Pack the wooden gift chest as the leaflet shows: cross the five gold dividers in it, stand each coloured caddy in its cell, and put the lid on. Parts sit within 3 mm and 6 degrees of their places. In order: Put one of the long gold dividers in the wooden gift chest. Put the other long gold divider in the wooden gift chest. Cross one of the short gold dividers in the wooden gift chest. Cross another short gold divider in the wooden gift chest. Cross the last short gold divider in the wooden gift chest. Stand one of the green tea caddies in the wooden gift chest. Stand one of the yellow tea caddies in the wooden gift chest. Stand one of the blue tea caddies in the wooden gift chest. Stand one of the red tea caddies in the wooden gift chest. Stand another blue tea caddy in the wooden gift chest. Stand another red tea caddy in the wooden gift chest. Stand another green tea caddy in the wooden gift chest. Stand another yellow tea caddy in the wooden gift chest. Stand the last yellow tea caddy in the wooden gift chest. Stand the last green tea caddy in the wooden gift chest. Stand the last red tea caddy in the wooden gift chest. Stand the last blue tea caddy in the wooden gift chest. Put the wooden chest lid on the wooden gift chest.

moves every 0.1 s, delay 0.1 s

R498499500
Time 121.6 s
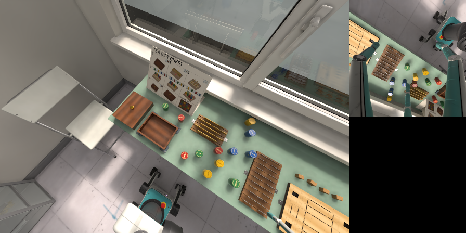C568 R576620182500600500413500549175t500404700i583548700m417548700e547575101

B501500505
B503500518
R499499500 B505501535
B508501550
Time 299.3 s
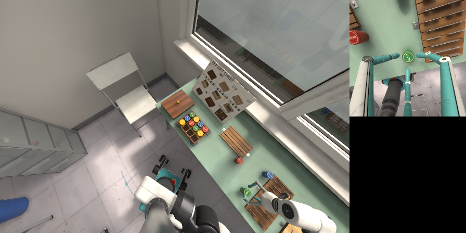C568 R607703205500600500487500401055t500466700i530518700m471517700e592659122

hold
hold
hold
R498508501e496496496
R498518501t500503500i497498500m502499500e494492494
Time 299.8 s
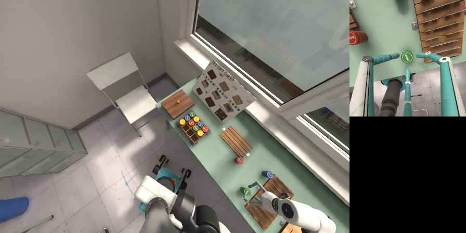C568 R607703204500600500487500401055t500466700i530518700m471517700e592659122

R498525501t500504499i494496498m506496498e492487491
R498524500t500502500i498499500m502499500e492487491
R499516500e494490493
hold
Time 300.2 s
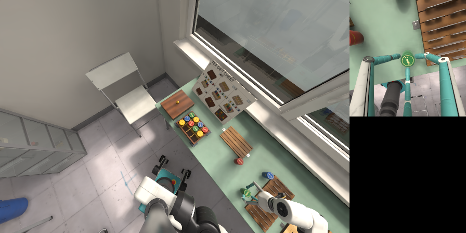C568 R606710203500600500486500401048t500469699i526515699m474515699e589653118

hold
Rt500503500i497498500m503498500
Rt500505500i495497500m505497500
Rt500505500i495497500m505497500
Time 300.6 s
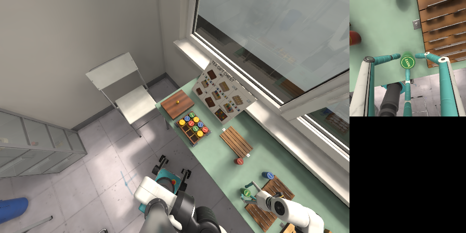C568 R607711204500600500486500401045t500471700i525515700m475515700e589653118

Rt500503500i495497499m505497499
Rt500510497i487492495m514492495
Rt500517495i478487492m522487492
R498497500t500516495i480489493m520488493
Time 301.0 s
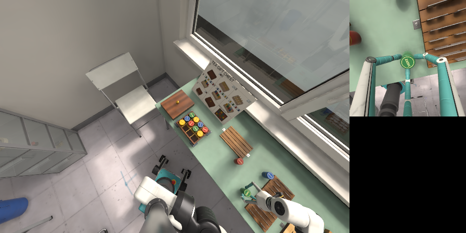C568 R607711204500600500486500401039t500474699i522513699m478513699e589653118

R498487500m519489494
R498474500t500514496i481489494
R497458502i481488493
R494449506
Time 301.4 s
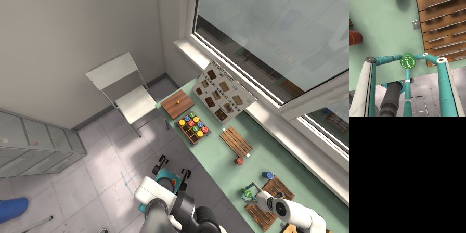C568 R606706204500600500487500401038t500475699i522513699m478513699e590652119

R483453518
R471465532
R461480543
R457491548m520489493
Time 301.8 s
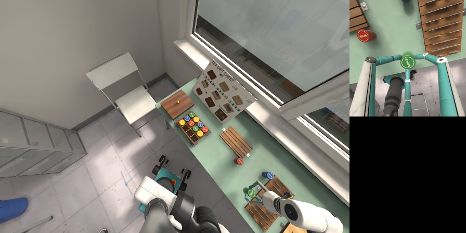C568 R601692211500600500486500401038t500475699i522513699m478513699e599648129

R455497550
R455498550
R454499550
R454499550
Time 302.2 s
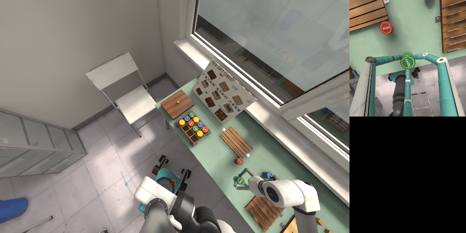C568 R586691227501600500486500401038t500475699i522513699m478513699e612643150

R454499550e522485572
R455499550
R455498550
R455498550
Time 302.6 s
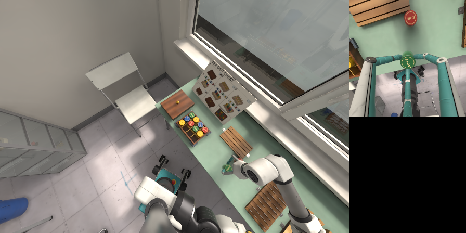C568 R571691244501600499486500401038t500475699i522513699m478513699e618638176

R454499550
R454499550e495489574
R454499550e489489573
R455498550e484491571
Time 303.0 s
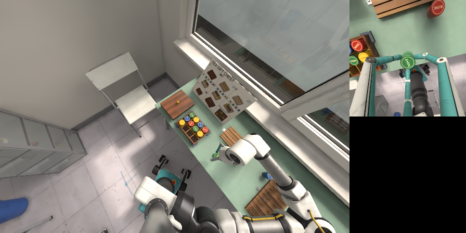C568 R557691261500600499487499401038t500475699i522513699m478513699e617633204

R455499550e480492568
R455499550e476494565
R455499550e473493561
R455499550e469493558
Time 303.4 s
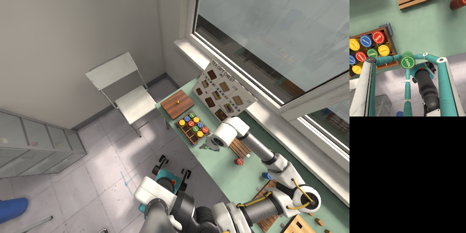C568 R542691278500600499486499401038t500475699i522513699m478513699e609630228

R455499550
R455500549
R456502548
R459505545
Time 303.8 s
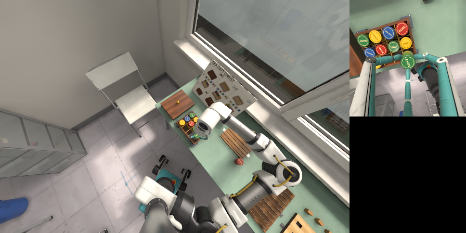C568 R528691295500600499486499401038t500475699i522513699m478513699e597628247

R466507538i479488493
R474507528
R484504516
hold
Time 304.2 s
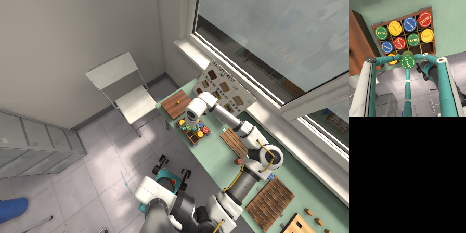C568 R517694307500600499487499401038t500475699i522513699m478513699e588629257

hold
hold
hold
R499509500
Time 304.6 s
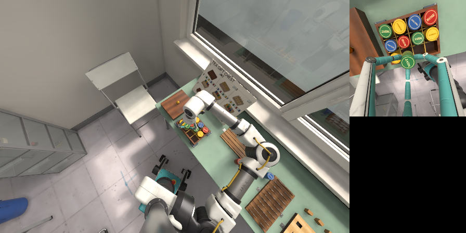C568 R516694308500600500486500401038t500475699i522513699m478513699e588629257

R499519500
R499529500
R499532500
R499531500
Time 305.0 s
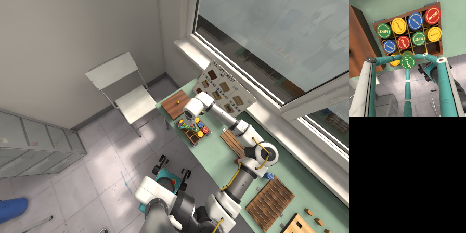C568 R516701308500600500486500401038t500475699i522513699m478513699e588634257

R498527500t500510497i485491495m515491495
R498518500t500504499i495497499m505497499
Rt500499500i501500500m500501500
R499502499t500499500i501501500m499501500
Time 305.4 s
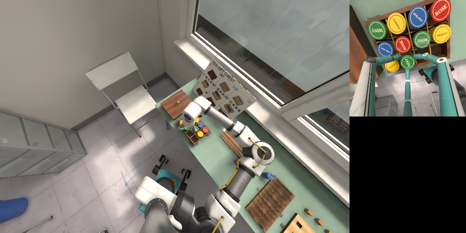C568 R516709309500600500486500401040t500474699i523514700m477513699e588638258

Rt500499500i501501500m499501500
Rt500498500i501501500m498501500
Rt500494500i505503500m495503500
Rt500494500
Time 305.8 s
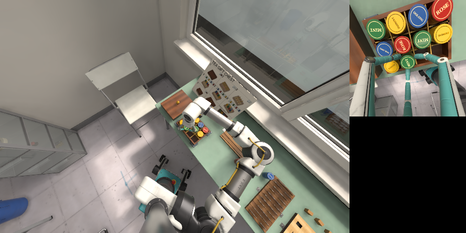C568 R516710309500600500486500401045t500471699i525515700m475515699e589638258

Ri504502500
Rt500499501m498500500
R499497500m499500500
R499486500
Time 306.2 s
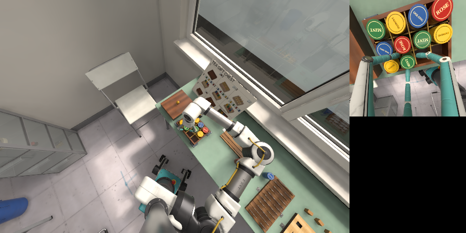C568 R516710309500600500486500401055t500466700i529517700m470517699e589638258

R501474498
R511465491
R525465482
R540475472e534490462
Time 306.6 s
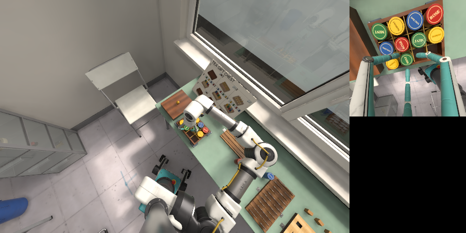C568 R520700306500600500487500401055t500466700i529517700m470517699e592633254

R550486465e540496452
R556495462e542502445
R557498461e540507442
R557499460e537509439
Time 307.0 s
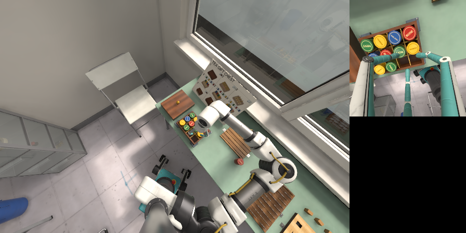C568 R538697295500600501486501401055t500466700i529517700m470517699e605633237

R557499460e533508436
R557499460e529508433
R557498460e524508432
R557499460e520509430
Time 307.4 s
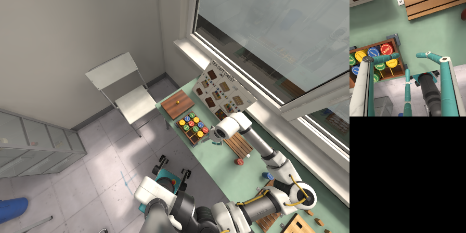C568 R557697281500600501487501401055t500466700i529517700m470517699e615635214

R558499461e515509430
R558499461
R557499460
R557499460
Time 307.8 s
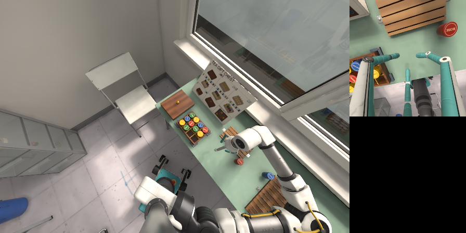C568 R577697268500600501486500401055t500466700i530517700m470517699e619638191

R557500460
R556503461
R553507464
R543510470
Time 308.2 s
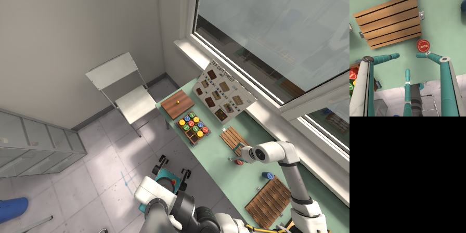C568 R596699255499600500487500401055t500466700i530517700m470517699e618642170

R532510477
R518507486
hold
hold
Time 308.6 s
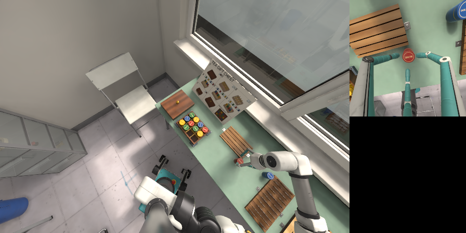C568 R605702250500600500487500401055t500466700i530517700m470517699e616644162

hold
R499498500
hold
R499504500
R499513500
R499522499t500502500i498498500m502499500
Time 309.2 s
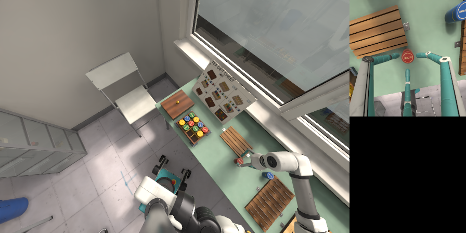C568 R605702250500600500487500401055t500466700i530517700m470517699e616644162

R499525499t500508498i491494498m509495498
R498521499t500503499i498498499m502499499
Rt500499500i501501500m499501500
R499504500t500497501i503502501m497502501
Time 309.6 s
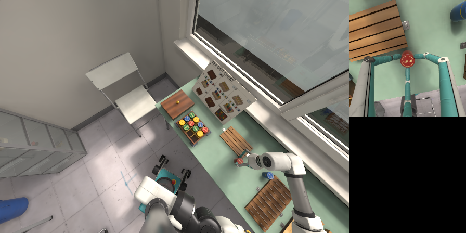C568 R605710249500600500487500401045t500471699i525514698m475515698e616645161

hold
Rt500504500i496498500m503498500
Ri496498500m504498500
Rt500505500i496498500m504498500
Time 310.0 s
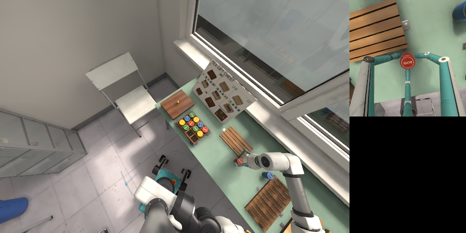C568 R605711249500600500487500401045t500471699i525514699m475515699e616645161

Rt500504500i497498500m504498500
Rt500508498i489494497m510494497
Rt500517494i477487492m522487492
R498492500t500522493i472484489m528483489
R498481500t500519494i475485490m526485490
